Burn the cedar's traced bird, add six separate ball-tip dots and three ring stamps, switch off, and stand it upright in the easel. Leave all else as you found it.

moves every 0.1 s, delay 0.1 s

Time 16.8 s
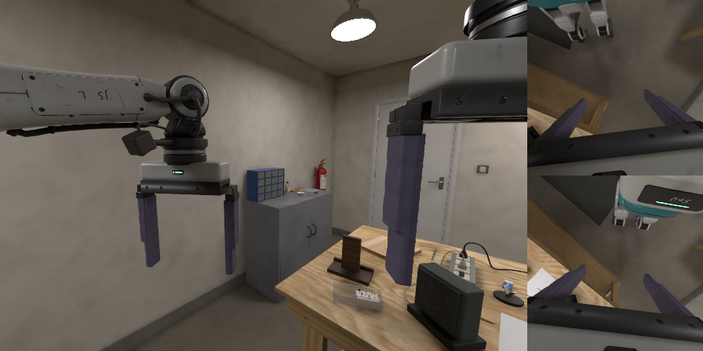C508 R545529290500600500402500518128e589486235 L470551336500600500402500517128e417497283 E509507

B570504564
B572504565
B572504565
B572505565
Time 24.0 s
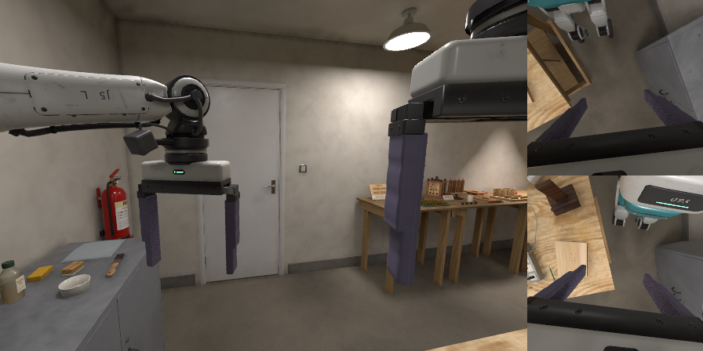C508 R545529290500600500402500518128e590486235 L470551336500600500402500517128e418497284 E509508

hold
B497500494
B491500481
B484501465
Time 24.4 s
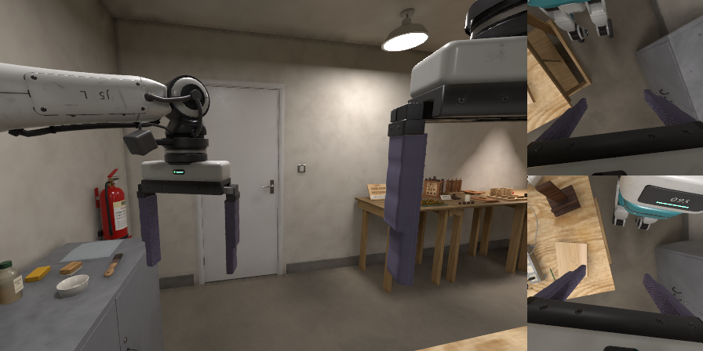C508 R545529290500600500402500518128e590486234 L470551336500600500402500517128e418497283 E509508

R501499497 B477501452
R501499498 L502499498 B471501441
B468502434
R501500499 B466502431
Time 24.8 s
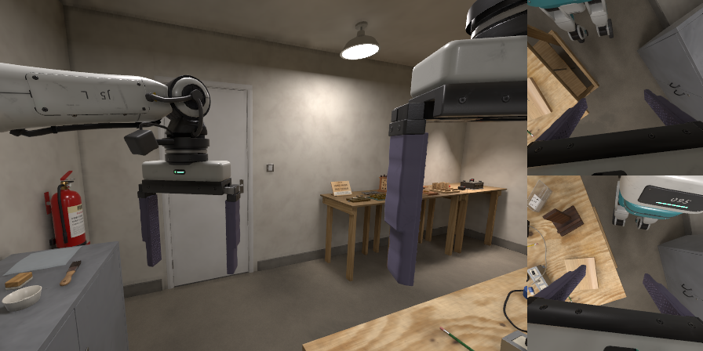C508 R546529290500600500402500518128e590486235 L470551336500600500402500517128e418497284 E509507

B466502431
B468502435
B472502442
B477501453
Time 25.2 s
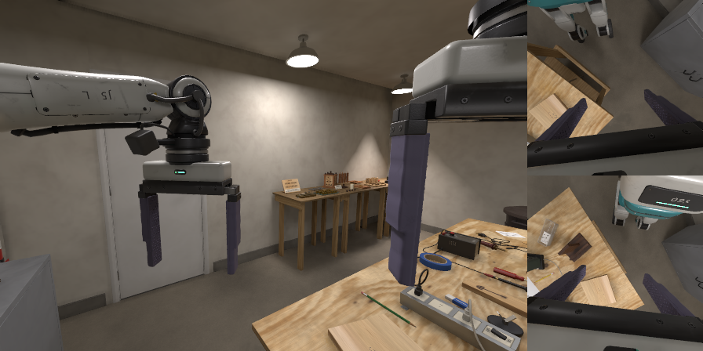C508 R546529290500600500402500518128e590486235 L470551336500600500402500517128e418497284 E509507

R499500501 B484501466
R499500501 L499501502 B491501481
L498501502 B500500490
R498501502 B509499484
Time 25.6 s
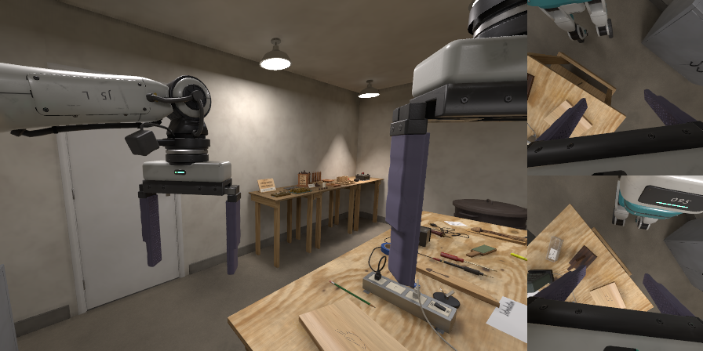C508 R546528290500600500402500518128e590486235 L470551336500600500402500517128e418497284 E509507

R500501502 B518499467
B524499451
L503500501 B527499445
R501500500 B525499448
